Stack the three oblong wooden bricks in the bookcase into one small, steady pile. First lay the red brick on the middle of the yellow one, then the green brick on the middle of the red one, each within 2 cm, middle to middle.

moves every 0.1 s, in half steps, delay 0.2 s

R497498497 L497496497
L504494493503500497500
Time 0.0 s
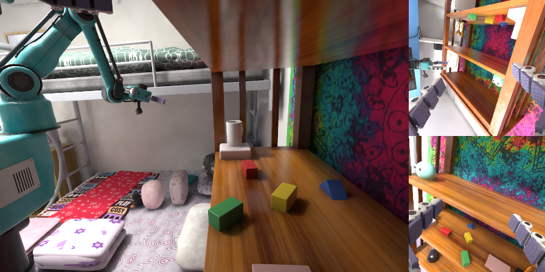C516 R471469321594507534535496406116e340402332 L446510448553507416577538552116e382425469

L515492483508498492500
L536488464526494480500
L561486442549490465500
R497496497 L577488421573490453500
L585494407594492449500
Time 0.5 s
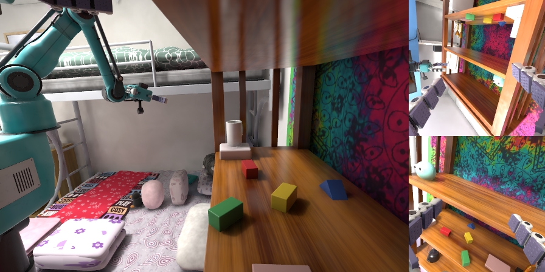C516 R471469322594507534535496406116e340402332 L448509446554509417578533554116e382424466

L584504402607498448500
L580512403616504452495
L573520406619514457500
L570526407619522464491
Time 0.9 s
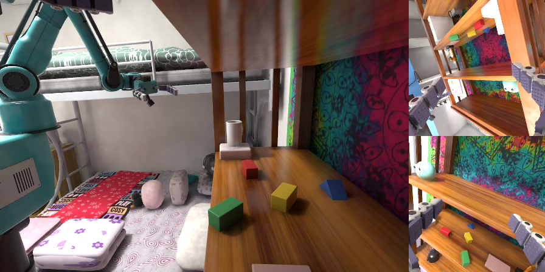C516 R471469321594507534534496406116e340402332 L462509432562530427578485561116e378413448

L569532405619532465500
L569536403616540467497
L568542400613548464500
L569548396609554463496
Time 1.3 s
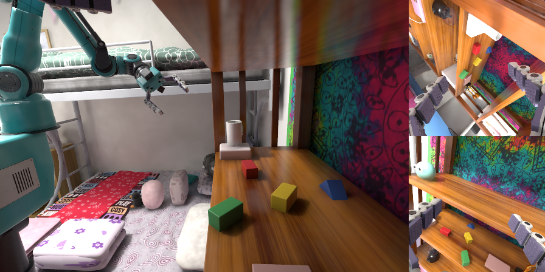C516 R471469321594507534534496406116e340402332 L475514417565557450574438525107e369406431

L571554397606556460500
L573558395605558456497
L573564397603556455500
L575566398601554456500
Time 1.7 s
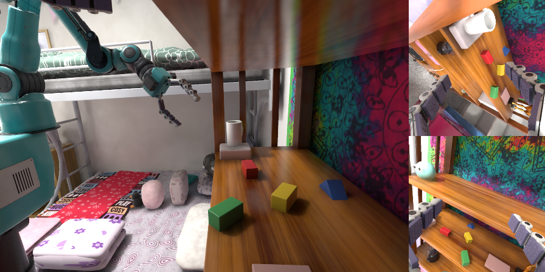C516 R471469321594507534534496406116e340402332 L485521403565569469562428469099e376408422

L576568402597548462500
L576568409591544468500
L573562422580536478500
L564554438565528488497
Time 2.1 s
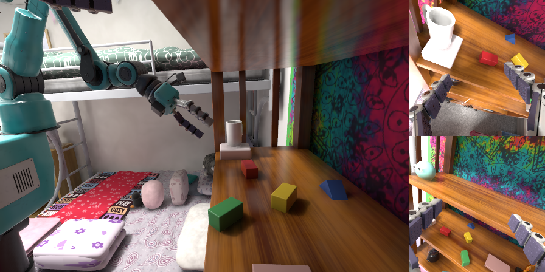C516 R471469321594507534534496406116e340402332 L499533385576564488524455414096e392418409

L551540456549518494500
L537528470532510498500
L523516483516506500500
hold
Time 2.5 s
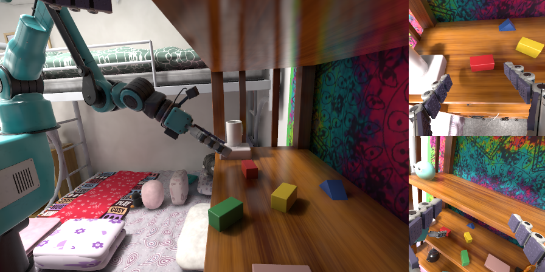C516 R471469321594507534534496406116e340402332 L511543373581559499504493400096e403431398

hold
hold
hold
hold
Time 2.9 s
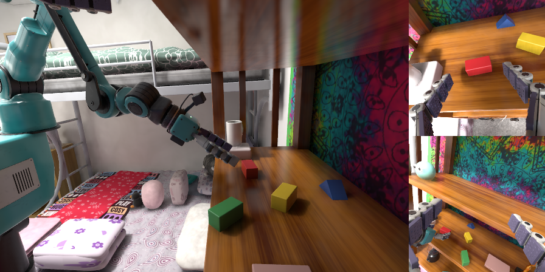C516 R471469321594507534535496406116e340402332 L514545371581559501502500400093e405434396

hold
hold
L497494503
hold
L497494505
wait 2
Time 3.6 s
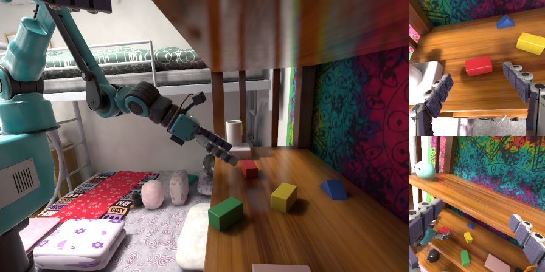C516 R471469321594507534535496406116e340402332 L514545371581559501502500400093e405434396

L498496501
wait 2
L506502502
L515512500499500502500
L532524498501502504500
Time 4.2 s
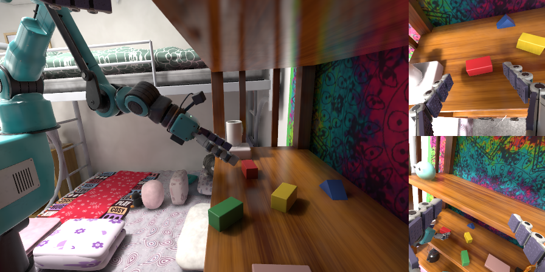C516 R471469321594507534535496406116e340402332 L514545371581559501502500400093e405434396

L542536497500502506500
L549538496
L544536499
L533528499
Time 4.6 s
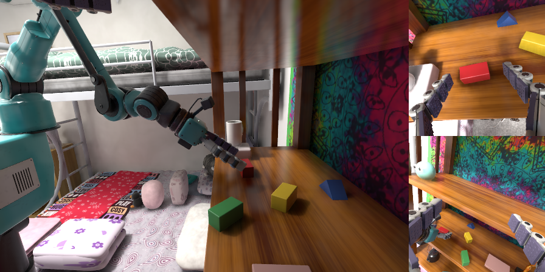C516 R471469321594507534535496406116e340402332 L518549371580560501501500400093e408438396

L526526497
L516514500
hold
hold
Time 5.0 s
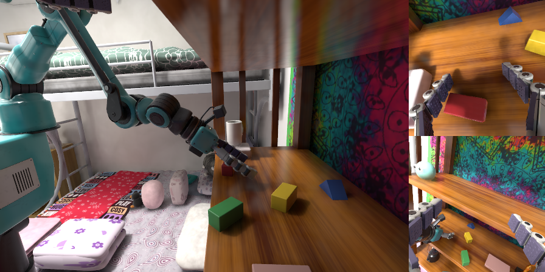C516 R472469321594507534534496406116e340402332 L525555370579561501501501400093e412444395

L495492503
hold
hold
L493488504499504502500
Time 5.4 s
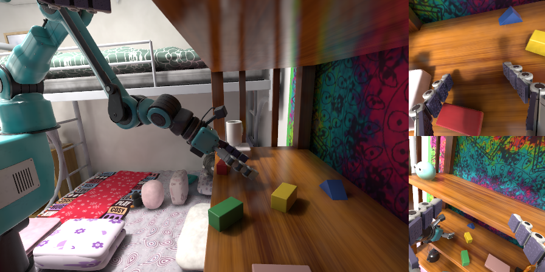C516 R471469321594507534535496406116e340401332 L525554370579561501501500400093e412445395

L479472509500510500497
L453450521500520500497
L430436531498530499500
L408438544498540499496
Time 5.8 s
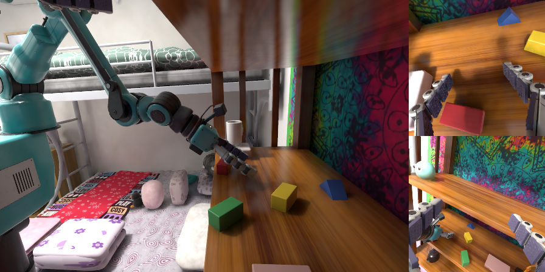C516 R472469321594507534535496406116e340402332 L524553371579562498498500400091e412443396

L399448552499544498490
L403468553499540498500
L417484546499534498500
L439500534500524500500
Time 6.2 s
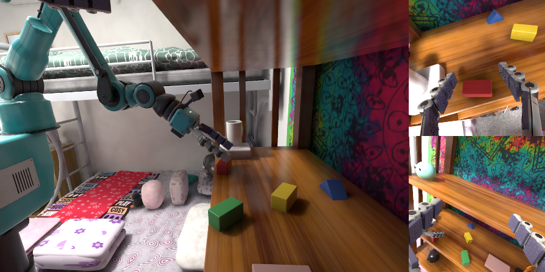C516 R471469321594507534535496406116e340401332 L512544376577562484480500402080e405431404

L459506522500516500500
L478506513
hold
L495500503
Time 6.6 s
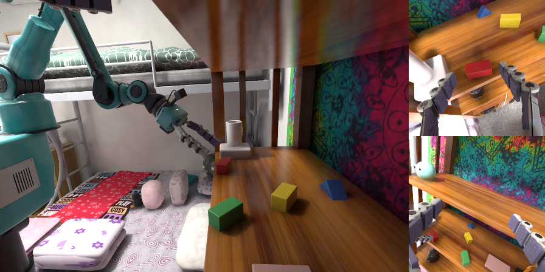C516 R471469321594507534535496406116e340402332 L500544383574561472464500407080e403427411

hold
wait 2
L502490501
L507482498
L511464497
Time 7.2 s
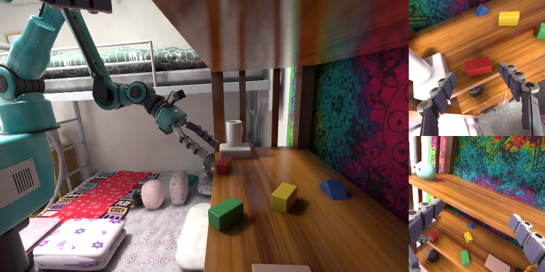C516 R471469321594507534535496406116e340402332 L500544383574561471463500407080e403427412

L516454494
L523478490
L533514484
L535546485
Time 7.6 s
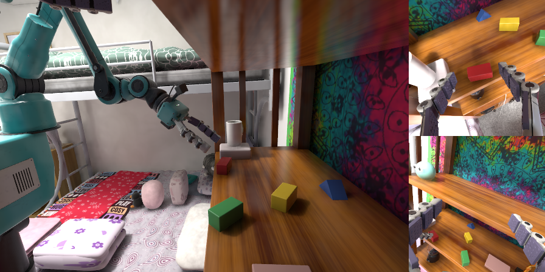C516 R471469321594507534535496406116e340402332 L502539382574561471463500407080e400424412

L530560487
L521556491
L512548495
L507532498
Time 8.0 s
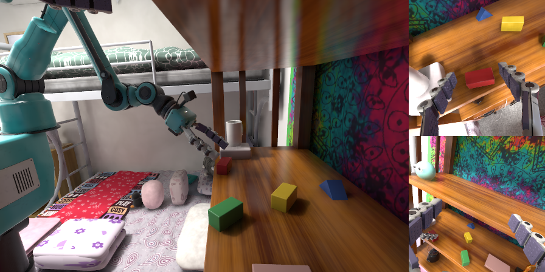C516 R471469321594507534534496406116e340402332 L507545380574561471463500407080e405430410

L502522499
hold
L500504500
hold
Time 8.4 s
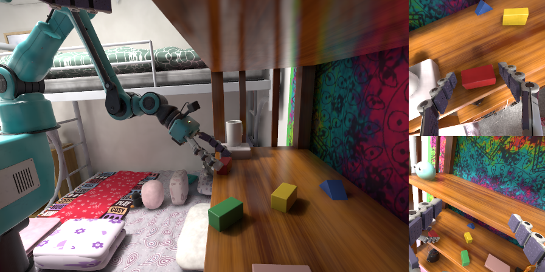C516 R471469321594507534535496406116e340402332 L509552379574561471463500407080e410436409

hold
hold
L498496501500500500466
hold
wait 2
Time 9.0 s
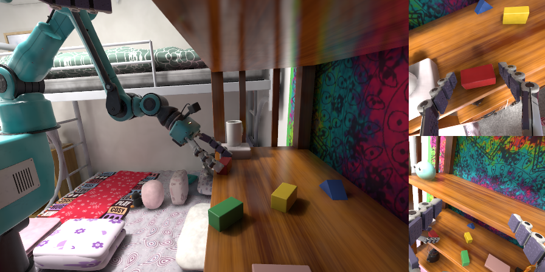C516 R471469321594507534535496406116e340402332 L509553379574561471463500407080e411436409

hold
hold
hold
L498490499
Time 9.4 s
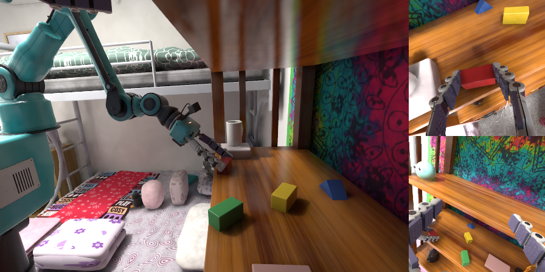C516 R471469321594507534535496406116e340402332 L509553379574561471463500407059e411436409

L501482498
L505470491
L513460483500502500500
L526456465500510500500
L541456449500518500500
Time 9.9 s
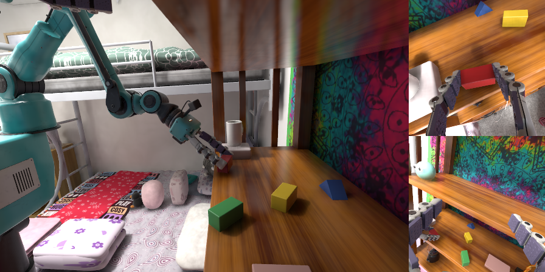C516 R471469321594507534535496406116e340402332 L510550378574561471463500407059e410435409

L556462430499530498500
L565468418499536498500
L568476415499540498500
L566480416498538499500
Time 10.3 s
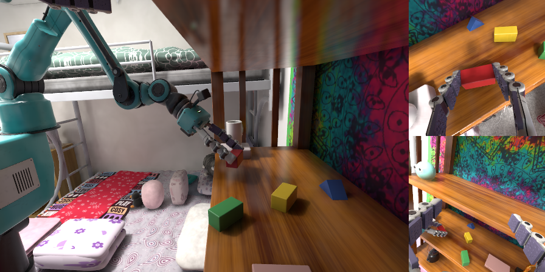C516 R471469321594507534535496406116e340402332 L517544370570562464454500411059e408433408

L557486426498532499500
L545490440498524499500
L532494457499516498500
L520496470499510498500
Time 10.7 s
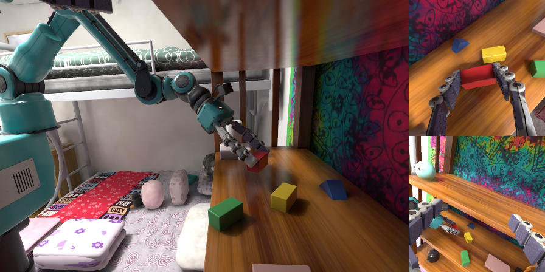C516 R471469321594507534535496406116e340402332 L528542356561562450437500422059e412438407

L510496484
hold
hold
hold
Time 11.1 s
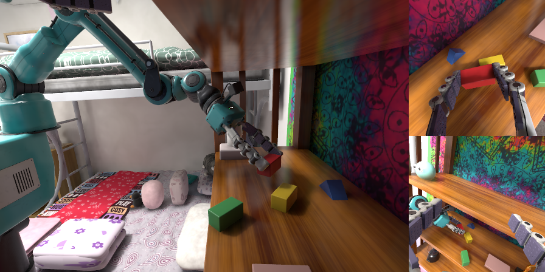C516 R471469321594507534535496406116e340402332 L532541351558561446433500426059e414443405

L495500488
L492502475
L487504455
L485502446500502500500
L491500442
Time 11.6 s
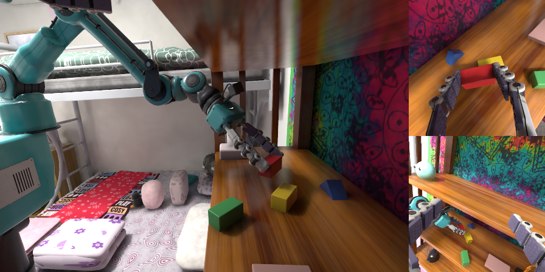C516 R471469321594507534535496406116e340402332 L532542350558561446432500426059e415443405

L500498446
L513500460
L520504472
L522506487
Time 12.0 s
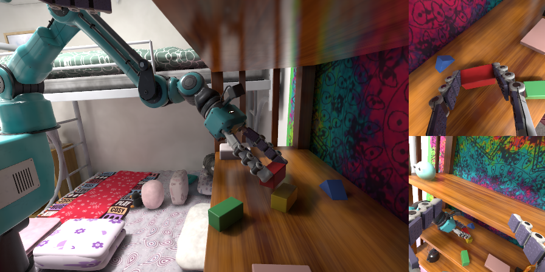C516 R471469321594507534535496406116e340402332 L530543341558561446432500427059e414445400

L520508495
L510508501
L504506501
L499502502
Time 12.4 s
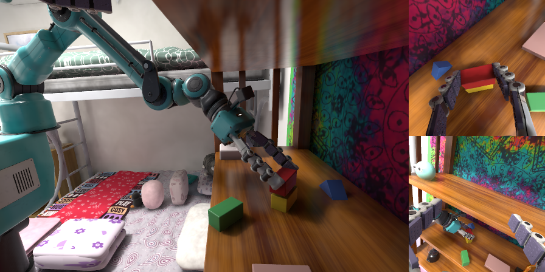C516 R471469321594507534535496406116e340402332 L534544336558561446432500427059e416449399

hold
hold
hold
L498498501500500500521
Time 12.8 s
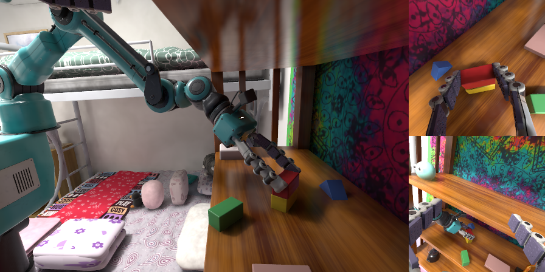C516 R471469321594507534535496406116e340401332 L535545336558561446432500427059e417450398

hold
hold
hold
hold
hold
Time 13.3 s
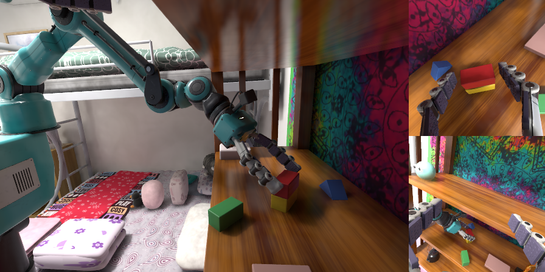C516 R471469321594507534535496406116e340402332 L535545336558561446432500427080e417450398

L494490507
L486482515
L466472526
L438462539497504497500
L408466544495508495506
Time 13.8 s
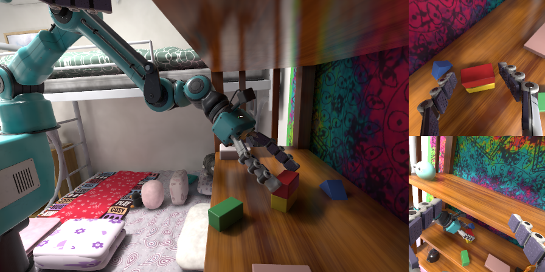C516 R471469321594507534535496406116e340402332 L534544337558561446432500427080e416449399

L384478539492512492500
L370496523490516491510
L368516504490518491500
L381526487489518493504
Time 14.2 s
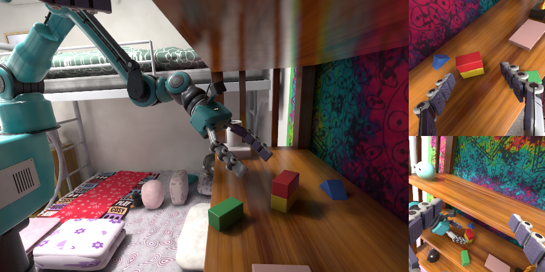C516 R471469321594507534535496406116e340401332 L520540343558557442429500430089e411439402

L401530476491516494500
L427526470
L449520472497508497500
L470512480
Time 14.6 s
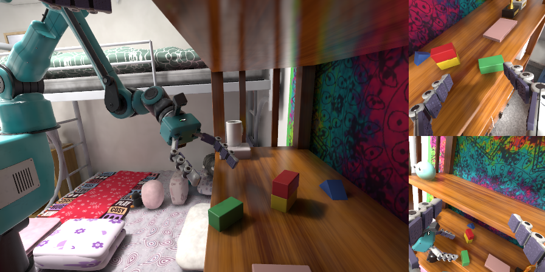C516 R471469321594507534535496406116e340402332 L501544342555551434423500436094e409436402

L484504490
hold
hold
hold
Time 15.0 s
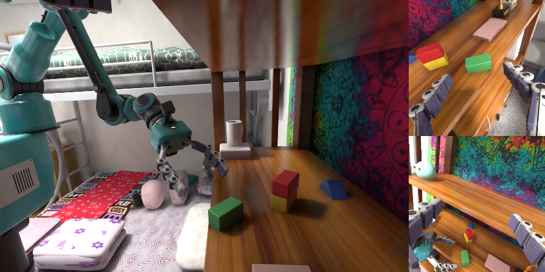C516 R471469321594507534535496406116e340402332 L497547338554550432422500438094e410438400

L501500496
L505504489
L514514477
L521520466500502500500
L530526458
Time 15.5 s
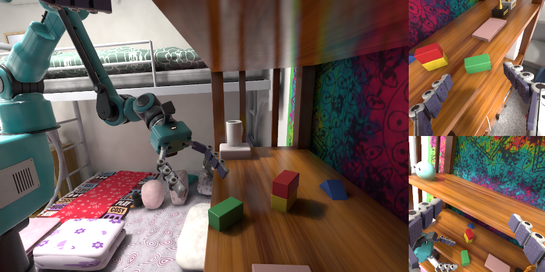C516 R471469321594507534535496406116e340402332 L497547337553550432421500438094e410439400

L530526458
L527524462
L521520468
L514514479
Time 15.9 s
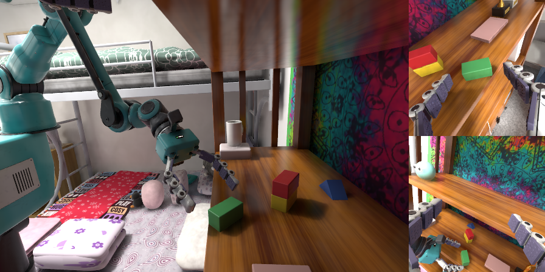C516 R471469321594507534534496406116e340402332 L501551331553551432421500439094e412444396

L510508486
hold
hold
L499498502
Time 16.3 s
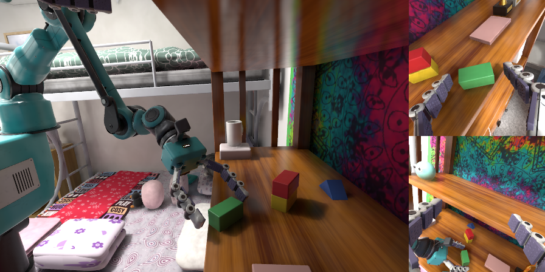C516 R471469321594507534535496406116e340402332 L505555327553550432421500439094e414448394

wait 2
L498496501498500499460
L498496501498500499460
L498496501500500500460
L497496503500500500500
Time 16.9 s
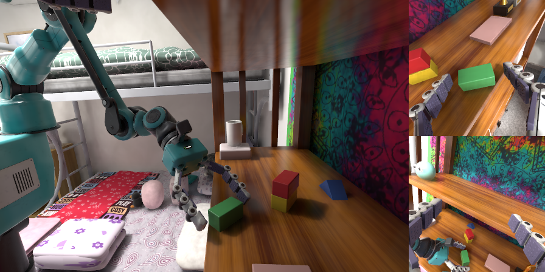C516 R471469321594507534535496406116e340402332 L505555326553550431421500439094e414449394

L497496503500500500464
hold
hold
hold
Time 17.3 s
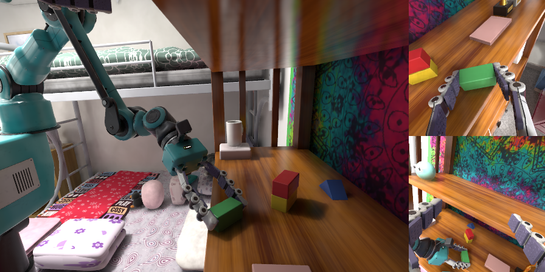C516 R471469321594507534535496406116e340402332 L505555326553550431421500439059e414449394

L499492502
L499484502
L503468503500498500500
L507450506500496500500
L520430511500490500500
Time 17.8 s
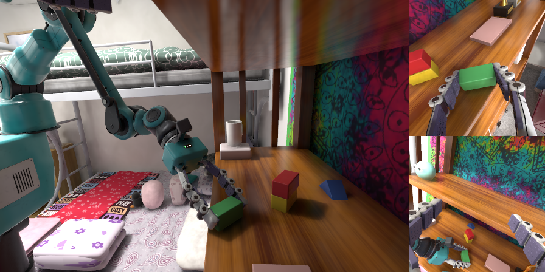C516 R471469321594507534535496406116e340402332 L505554326553550431421500439059e414449394

L539416517500484500500
L556418523499478498500
L566432526499478498500
L564452525499482498500
